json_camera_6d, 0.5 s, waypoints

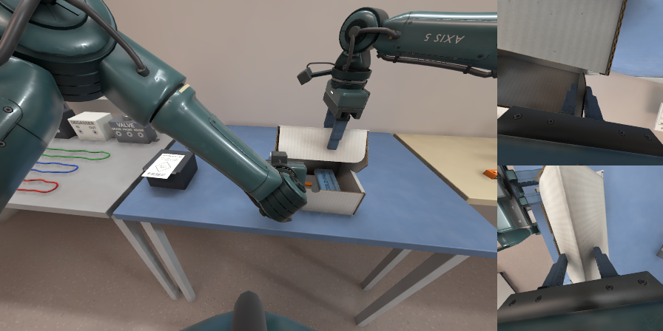R 197 -67 438, 0 79 62, 10 -62 78, 50. L 72 -11 481, 10 -29 95, -99 -6 8, 15. Base. Head 0 37. Camera 1251, 0 -80 -60
{"right": {"position": [0.197, -0.067, 0.438], "rotation": [-0.995, -0.064, 0.080, 0.103, -0.616, 0.781], "gripper": 0.050}, "left": {"position": [0.072, -0.011, 0.481], "rotation": [-0.029, 0.955, 0.296, -0.995, -0.056, 0.084], "gripper": 0.015}, "base": [0.000, 0.000, 0.000], "head": [0.001, 0.649]}

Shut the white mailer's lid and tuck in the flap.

{"right": {"position": [0.199, -0.064, 0.440], "rotation": [-0.995, -0.060, 0.083, 0.103, -0.609, 0.787], "gripper": 0.049}, "left": {"position": [0.069, 0.007, 0.459], "rotation": [-0.031, 0.957, 0.289, -0.995, -0.057, 0.083], "gripper": 0.015}, "base": [0.000, 0.000, 0.000], "head": [0.001, 0.649]}
